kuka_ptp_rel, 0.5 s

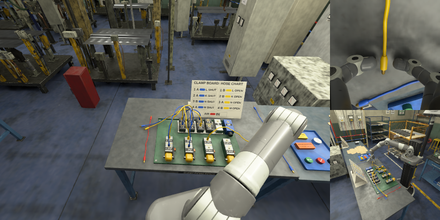R joints 61 70 -7 61 -8 54 -35, 354 -650 6, -2 -6 -100, 68 -73 3, 27, tips 0 -26 158, 30 125 157, 0 24 160, -30 124 158. Torso joints 892. Base. Head -13 45. Camera 19 138 904, 69 -16 -71, -22 -97 0

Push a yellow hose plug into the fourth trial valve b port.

PTP_REL {A1 0.01, A2 0.25, A3 0.00, A4 -0.24, A5 0.00, A6 0.02, A7 0.01}
GRIP(17.8)
SET_thumb({thumb_x 0.0, thumb_y 4.9, thumb_z -0.8})
SET_middle({middle_x 0.0, middle_y -5.3, middle_z -0.2})
